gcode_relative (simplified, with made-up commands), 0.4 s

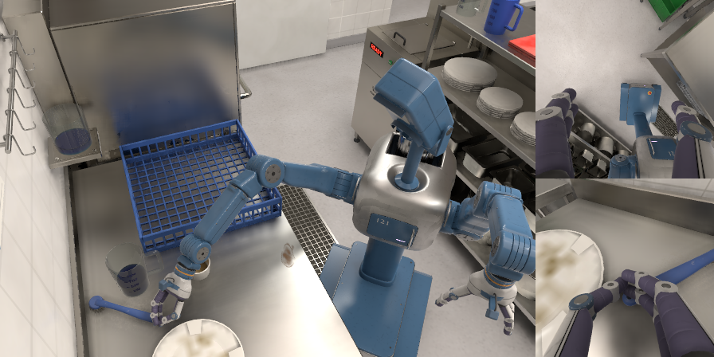R 757 -546 32, 76 -14 -63, -19 -98 -1, 0, tips 0 -5 145, 12 4 146, -12 4 146. L 550 225 300, 0 0 -100, 0 -100 0, 126, tips 0 75 145, 12 -74 147, -12 -74 147. Camera 1198 -9 1218, -66 -29 -70, -40 92 0

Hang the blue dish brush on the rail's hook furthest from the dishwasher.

T1 G91 G1 X-16.8 Y10.9 Z-0.1 A0.3 B1.7 C4.2 S0.0
